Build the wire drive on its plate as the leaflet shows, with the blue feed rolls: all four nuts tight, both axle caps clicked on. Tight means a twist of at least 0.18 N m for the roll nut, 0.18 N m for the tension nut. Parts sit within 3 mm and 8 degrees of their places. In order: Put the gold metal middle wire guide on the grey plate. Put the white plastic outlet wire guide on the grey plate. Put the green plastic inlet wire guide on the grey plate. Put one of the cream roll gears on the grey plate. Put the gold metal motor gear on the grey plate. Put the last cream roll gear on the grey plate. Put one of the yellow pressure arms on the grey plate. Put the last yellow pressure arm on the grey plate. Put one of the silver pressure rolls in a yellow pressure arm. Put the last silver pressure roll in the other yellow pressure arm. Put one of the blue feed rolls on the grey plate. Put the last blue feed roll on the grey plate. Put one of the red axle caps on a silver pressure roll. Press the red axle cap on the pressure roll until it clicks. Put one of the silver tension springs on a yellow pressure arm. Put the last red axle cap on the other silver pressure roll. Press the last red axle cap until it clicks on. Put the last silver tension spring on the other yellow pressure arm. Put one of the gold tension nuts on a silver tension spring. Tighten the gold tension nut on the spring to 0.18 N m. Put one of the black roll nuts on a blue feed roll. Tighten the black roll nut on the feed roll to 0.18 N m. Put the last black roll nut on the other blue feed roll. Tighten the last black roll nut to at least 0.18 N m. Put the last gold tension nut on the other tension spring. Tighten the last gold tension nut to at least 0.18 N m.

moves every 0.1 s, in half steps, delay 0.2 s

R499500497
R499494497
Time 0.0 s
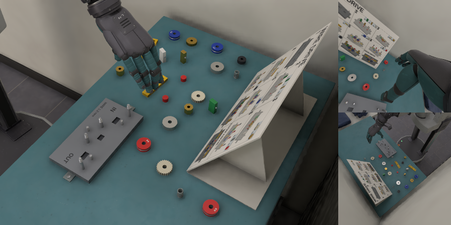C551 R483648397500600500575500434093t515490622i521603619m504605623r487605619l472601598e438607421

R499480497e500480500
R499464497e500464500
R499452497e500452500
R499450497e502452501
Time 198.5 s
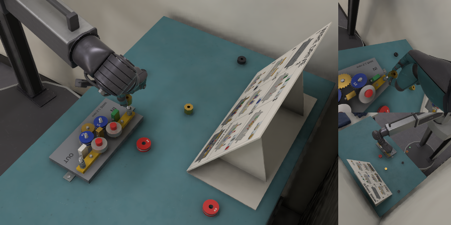C551 R472699421500600500512500599002t515532622i516566623m507532570r492528564l483531557e454648410

hold
hold
R501502498
R501504498
R500506500
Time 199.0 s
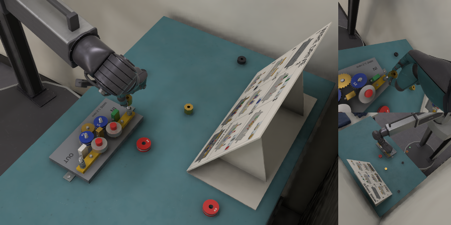C551 R472700421500600500512500599002t515532622i516566623m507532570r492528564l483531557e454649411

R500508500
R498510499
R499512497
R499512497
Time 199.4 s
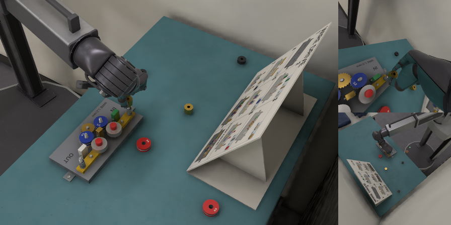C551 R472702421500600500512500599002t515532622i516566623m507532570r492528564l483531557e454650411

R501512498
R500508500
hold
hold
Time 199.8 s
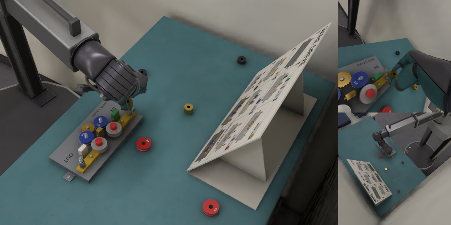C551 R472704422500600500512500599002t515532622i516566623m507532570r492528564l483531557e454652411

R499500497500524500500t502511496i501490498
R498500499500552500500
R497500501500580500500
R497498501500602500500
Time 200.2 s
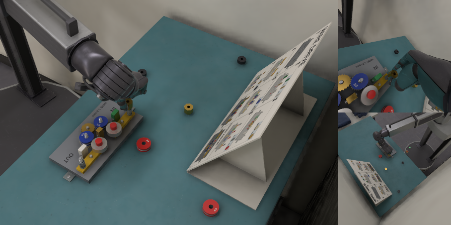C551 R472704422500600500536500593002t515532621i516567623m507532570r492528564l483531557e450652411

R497498501500614500500
R499498502499616497500
R499500502498616499500
R497500501498616499500
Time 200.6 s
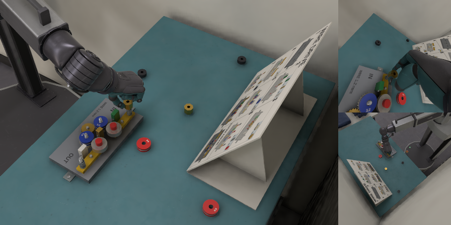C551 R472704422499600500588500548002t515533621i516567623m507532570r492528564l483531557e433651423

R499498502498616499500
R499498502498616499500
R501498503498612499500t502508498
R502500501497606501500
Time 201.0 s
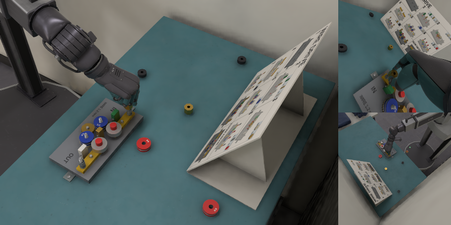C551 R472704423500600502590501457001t516534621i516569623m507532570r492528564l483531557e426651444

R502500501497606501500
R503500499497610501500
R501500498496612503500
R501500498498614503500
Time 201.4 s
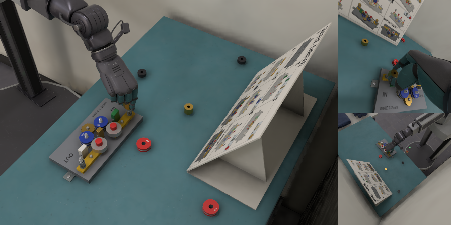C551 R472704423501600501543501410001t516535621i516569623m507532570r492528564l483531557e436651459

R501500498498604503500
R502500497498586503500
R499500497498554503500t499507497i501486497
hold
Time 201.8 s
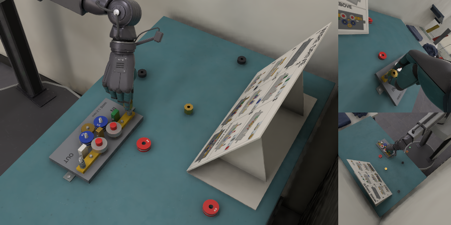C551 R473704423501600500472500404001t517534622i516568623m507532570r492528564l483531557e455651462

hold
R500500500502500501500t499509497i501489498
hold
Ri501490498
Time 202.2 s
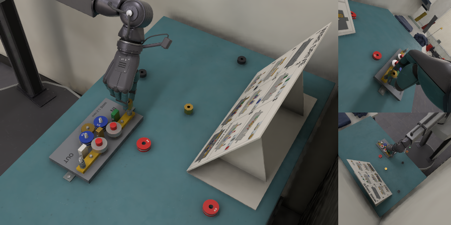C551 R473704422500600500462500407002t516533621i515567623m507532570r492528564l483531557e458652461

R498500499t500504499i501495499r500500499
R497500496t500499500i500499500r500500501
R497500496500484500500i500501500r499500500
R497500496500464500500t500499500r500500499
R497500498500436500500t500499500i500501500r500500499
R498500499500412500500i500501500
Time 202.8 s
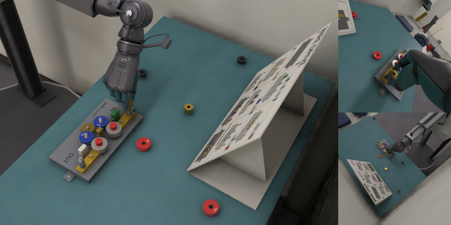C551 R473704422500600500469500405004t517531622i515569623m507532569r492528565l483531557e455651461

R498500499501400498500
R499500497501396498500
R499498497499394497500
R499498497499396497500t500497500m500500504r500500503l500500502
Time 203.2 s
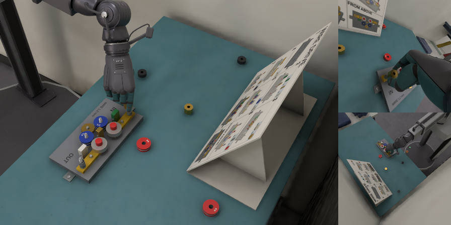C551 R473704423499600501540501408006t517530622i515570623m507532569r492528565l483531557e438651459

R498498495499396497500t499496500m500501507l500501504
R498498495502396497500m500501507
R500498496502394497500m500501505r499500503l500500504
R503498495502394497500t499499500r499500503l500501508
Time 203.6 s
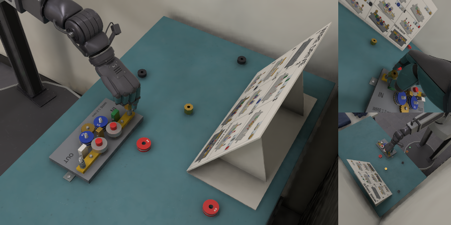C551 R472704423499600500592501460009t516527622i515570623m507533575r492528568l483531560e427651446

R503498495502396497500m499501503r499503506l500501508
R500498496503396499500m499501503r500502506l500501506
R501500498503394499500t500499500r500502505l500501502
R502500497503394499500m500501503l500501502
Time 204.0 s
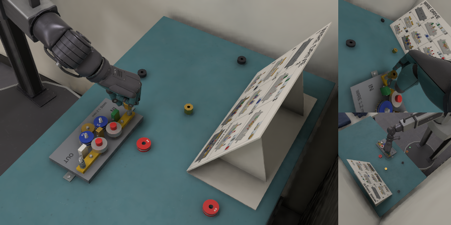C551 R472704422500600499597500525010t515526622i515570623m507533578r491530574l482532566e431651428

R502500497502394501500m500501503l500501502
R501500498502394501500m500501503l500500503
R501500498502396501500m500501503
R502500497502396501500i500501500m500502505
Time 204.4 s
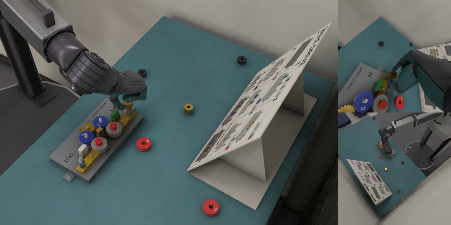C551 R472704422501600499544501590012t515525622i515570623m506534582r492531578l482533569e446652414

R502500497502424501500t500504500i500498500
R501502498i500497500
R500502500501492503500t500504500
Rt500499500i500496500
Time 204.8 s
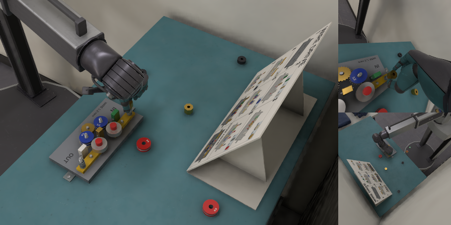C551 R473704422501600500494500600011t515527622i515569623m506536587r492531578l482532570e459653411

Ri500496500
Ri500496500
R501500498500514500500t500502500i500498500
R499498497500536500500t500510498i501492499m500499498r500500498l501500499
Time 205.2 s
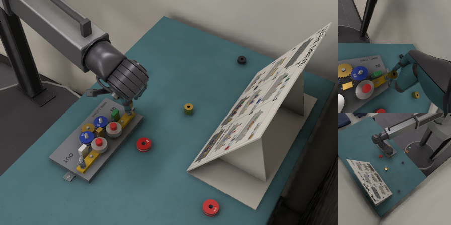C551 R473704422500600500493500600010t515526622i515565623m506536587r492531578l482532570e460653411

R499498497500564500500t501516495i502485496m500498496r500499496l501499496
R499500497500588500500t502518494i503482495m500498496l502499496
R498500499501600498500t503519494i503481495m500498496r500499496l502499496
R498498499501604498500m500498496r500499496l502500496
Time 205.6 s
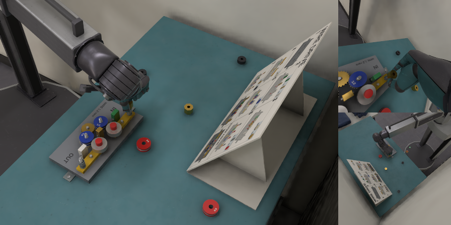C551 R473704422499600500534500594005t514529621i516563622m506535584r492531575l483531567e450653412

R497498498500606500500m500498496r500499496l501499496
R498498499498606499500t505518494m500499496r500499496l501499496
R497498498498606499500t506518494i503483495m500499496r500499496l500499496
R496498500498606499500m500499496r500499496
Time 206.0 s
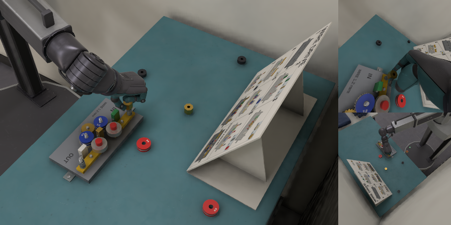C551 R473704422499600501585501553003t513529622i516563622m506533580r492530572l484531563e433652424

R497498501498604499500m500499496r500499496
R497498501498604499500m500499496r500499496l500501498
R499498502498604499500
R499498502496604500500m500500497r500500497
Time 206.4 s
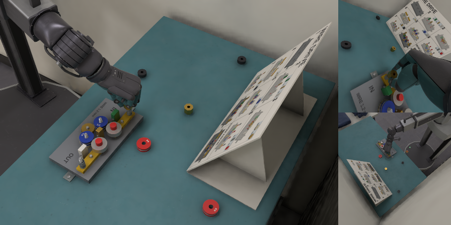C551 R473705422499600501598501480002t514531621i517564623m507532575r492528568l483530559e427652442

R501498503497604501500
R501498503497604501500t505515495m500501498r500501498
R500498500497604501500
R500498500497604501500
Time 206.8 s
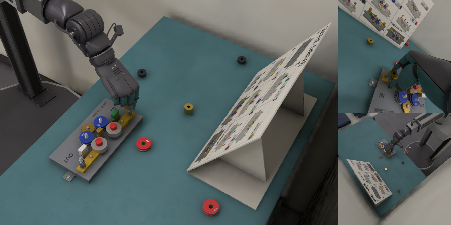C551 R472705422500600501558501418002t514532621i517565623m507532572r492528565l483531557e435651457

R502500501499606502500
R503500499498604503500
R501498498498576503500
hold
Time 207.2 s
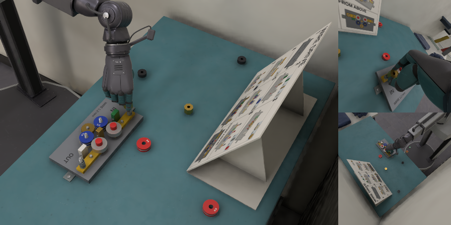C551 R472704422501600500486501401002t515532621i517565623m507532571r492529565l483531557e453652461

Rt505515494i502479494m500500499r499500498l501500500
Rt505514495i502480495
R500498500500502500500t504509497i501487497r500500498
Rt501504499i500494499r500500499
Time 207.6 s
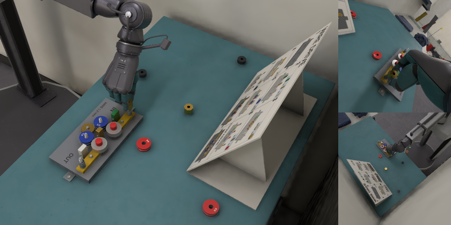C551 R472704422500600499463499407002t516531622i516565623m507532571r492529565l483531557e457652461

R502498501502500501500t499500500i500501500m500500501r500500501l500500501
R500496500502484501500
R500496500500464500500t499500500i501501500
R498498499500436500500t500499500i501500500
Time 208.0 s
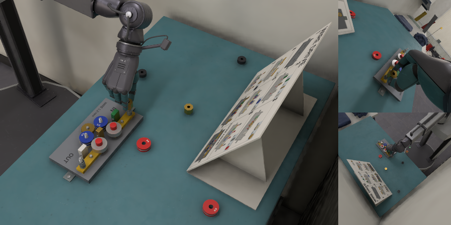C551 R473704422500600500466500406005t516530622i516567623m507532571r492528565l483531557e457652461

R499500497501412498500t500498500i501501500r500500499
R498500499501400498500t499497500
R498500499499396497500t500498500
R499500497499396497500
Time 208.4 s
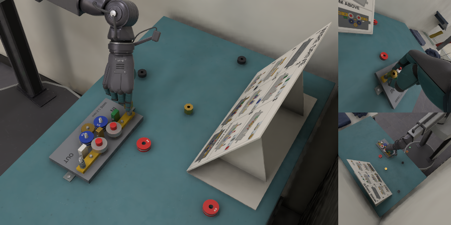C551 R473704422499600500523501403007t516528622i517568623m507532571r492528565l483531557e442651461

R497498496499396497500
R498498495501396498500
R498498495502396497500m500500501r500500501
R500498496502396497500
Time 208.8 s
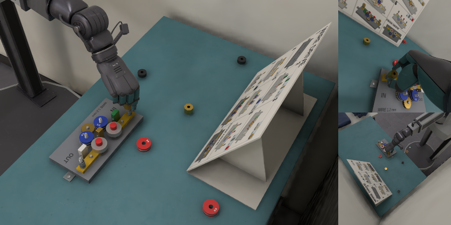C551 R472704423499600499578501437008t516527622i517569623m507532571r492528565l483531557e429651450

R502498497502396497500t499498500i499500500m500501504r500500503l500500502
R502500497503396499500
R500500496503396499500r500500503l500500506
R499500497503394499500i499500500m500501503r499502507l500501508
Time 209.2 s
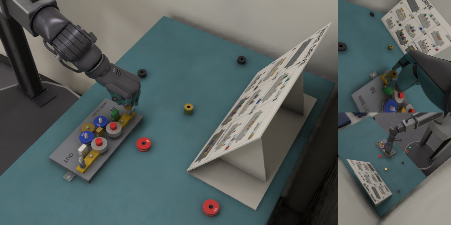C551 R472704422500600499599501516010t515526622i517569623m507533574r492528568l483531558e429651432

R501500498503394499500i499501500m500500507l500501508
R501500498503396502500m500500507
R501500498503396502500m500501506r500501503l500501504
R501500498503394502500r500501503
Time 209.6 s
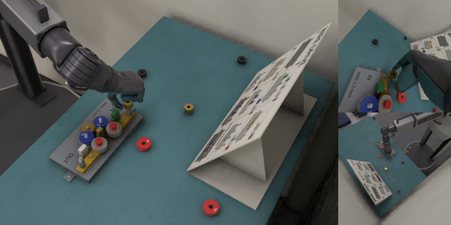C551 R472704422501600499561500580011t515525622i516570623m507533580r491530575l482531566e441652416

R501500498502396501500t500501500i500498500m500503505l500501504
R501500498501426503500t500504500i500495499
R501502498501466503500t500505500i500494499
Rt500505500
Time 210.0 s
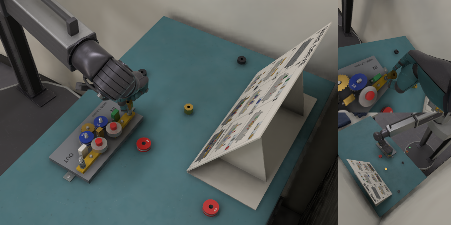C551 R473704422501600500497500600011t515526622i515568623m507536586r491531578l482532570e458652411

Rt500501500i500502501
Rt501507498i501497500m500499499r500499498l500500499
Rt502514495i502489498m500498496r500499496l501499497
R498500499500514500500t502515495l501499496
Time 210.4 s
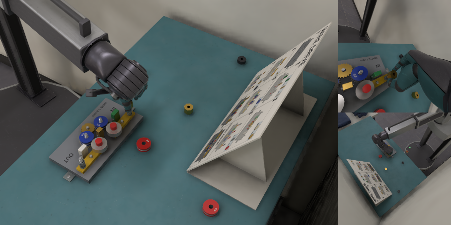C551 R473704422500600500493500600009t515528622i515566623m507536587r491532579l482532570e460653411

R498500499500536500500t501508498i500495499m500498496r500499496l502499496
R498500499500564500500t501508498m500498496r500499496l502500496
R498500499500588500500t502510497i501493498m500498496r500499496l501500496
R498498499500602500500t501512496i501491498m500499496r500499496l501499496
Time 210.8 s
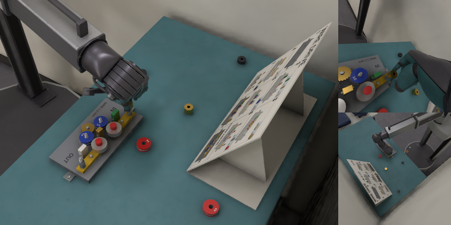C551 R473705422500600500518500598005t515529622i516565623m507534582r492530574l483531565e454653411

R500498500501604498500t502513495i502488497m500499496r500499496l500499496
R498498499501606498500t503515495i502487497m500499496r500499496l500500496
R498498499501606498500t503516494i502486496m500499496r500499496
R498498499498606499500m500499496r500499496
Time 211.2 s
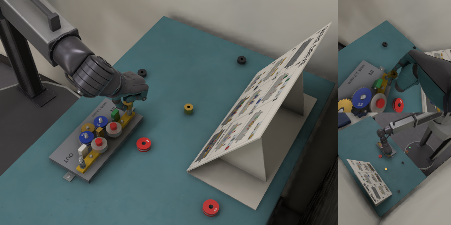C551 R473705422499600500579500561004t514530621i516565622m507532577r492529570l483530560e436652420

R499498502498604499500i502485496m500500496r500500496l500500498
R499498502498604499500r500500496
R500498500498606499500m500500497
R500496500498606499500
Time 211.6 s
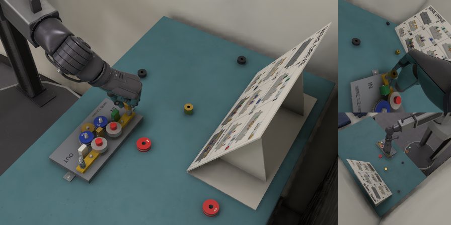C551 R472705422499600501600501499003t514531621i516565622m507532573r492528566l483531557e427652438

R499496502498604499500
R502498501497604501500
R502498501497604501500
R500498500497604501500
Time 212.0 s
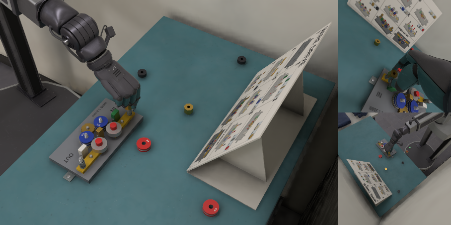C551 R472705422500600502572501431002t514532621i516566623m507532571r492528565l483531556e432652454

R501498498497604501500t504514496i501483496m500501499r500501498
R501498498498606503500
R501498498498604503500
R501498498499576502500
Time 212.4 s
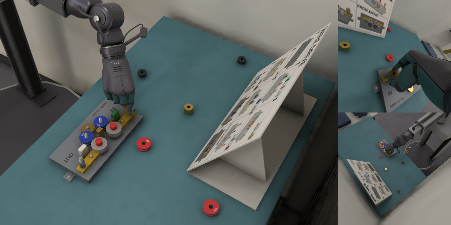C551 R472705422501600501496501400002t516531621i515566623m507532570r492529564l483531556e448652461

R501498498499536502500
hold
hold
hold
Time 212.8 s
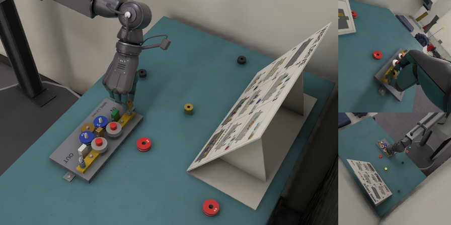C551 R473705422500600500462500407003t516531622i515566623m507533570r492529564l483531556e457652461

hold
Rt501514495
hold
R499496497
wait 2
Rt501510497i502489498
R498496499500496500500t500502500i500498500r500500499
R498494499500478500500t500499500i500501500r500500499
R498496499500456500500r499500500
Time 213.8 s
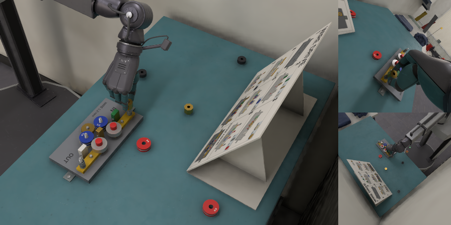C551 R473704422500600500463500407003t516531622i515566623m507533570r492529564l483531556e457652461

R498498499501430498500t500499500i500501500r499500500
R499500497501410498500i500501500r500500499
R498500499501398498500t500498500i500501500r500500499
R498500499501396498500
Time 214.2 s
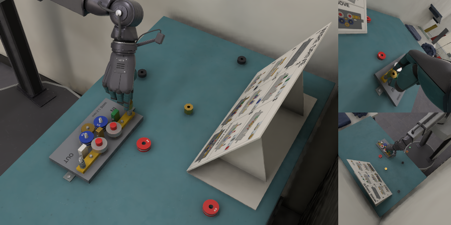C551 R472704422500600500500500400006t516529622i515568623m507533570r492529564l483531556e445651461

R499500497499396497500
R500498496499396497500
R498498495501396498500
R498498495502396497500
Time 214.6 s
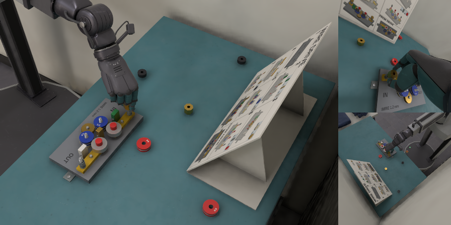C551 R472704422499600500575501434008t516528622i515569623m507533570r492529564l483531556e430651453

R499500497502396497500
R501500498502396497500
R502500497503394499500t500498500m500500503r500500503l500500502
R502500497503394499500
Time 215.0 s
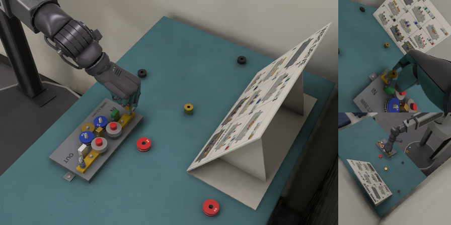C551 R472704422499600499600501503008t516528622i515569623m507533570r492529564l483531556e427651436

R501500498504396500500i500501500l500500502
R501500498504396500500m500501503r500501505l501499505
R501500498503394502500m499502511r499501506l500501508
R501500498502394501500r499501506l500501506
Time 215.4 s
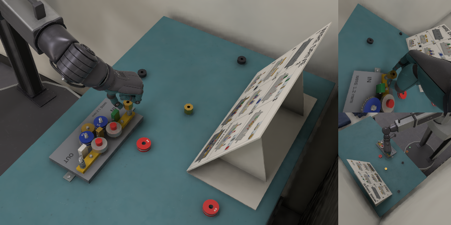C551 R472704422500600499571500571010t516526622i515569623m507533573r492529568l483530559e438652418

R501500498502396501500m500501505r499502505l500501504
R501500498503402502500t500502500m500502506r500502505l500502507
R501502498503436504500t499505500i500497500m500502505r500501504
hold
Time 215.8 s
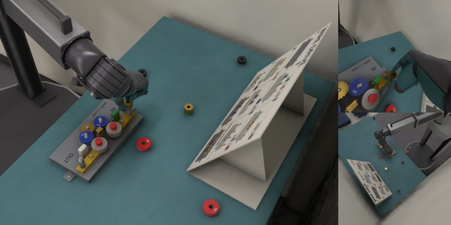C551 R472704422501600500505500600011t516526622i515570623m507534582r491531576l483531566e456652411

R500502500t499504500i500496500
Rt500499500i500495499l500500501
Ri501495499
R500500500500502500500t500505498r500500499
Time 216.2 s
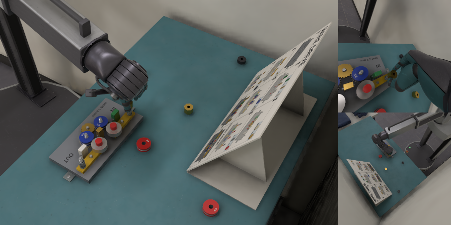C551 R472704422500600500494500600008t515528622i515566623m506536587r491531579l482532570e460653411

R499500497500520500500t501513496i501491498m500499496r500499496l501500498
R499500497500544500500m500498496l501499496
R498498499501572498500t501509498i501493499m500498496r500499496l502499496
R498498499501592498500t502509498i501492499m500498496r500499496l501499496
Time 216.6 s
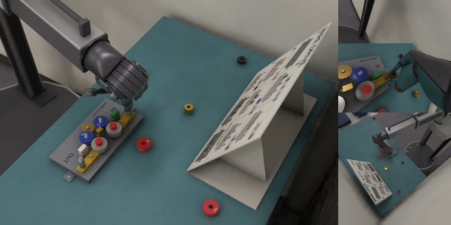C551 R473705422500600500504500600006t515529622i516565622m506536585r491531577l482532569e456653411

R498498499500602500500t503511497i502490498m500498496r500499496l501499496
R498498499500604500500t503513496i501488498m500499496r500499496l501499496
R498498499499606497500t503515495i501486497m500499496r500499496l501500496
R498498499499606497500t504516494i502485496m500499496r500499496l501500496
